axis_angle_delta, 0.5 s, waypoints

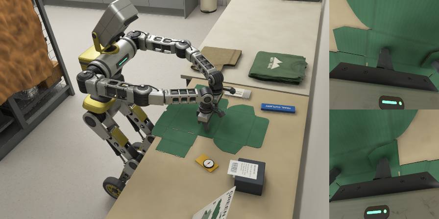R 596 -60 821, 0 0 -100, 3 -100 0, 0. L 589 96 815, 1 0 -100, 3 -100 0, 0. Base. Camera 1006 -1095 1889, -41 65 -64, 89 45 -10

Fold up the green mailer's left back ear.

right position: 0.1 -0.1 -1.0; rotation: -0.41 0.91 0.06 0.2
left position: -0.2 7.1 2.2; rotation: -0.07 0.99 -0.16 0.3; gripper: 0.0
base: 0.0 0.0 0.0
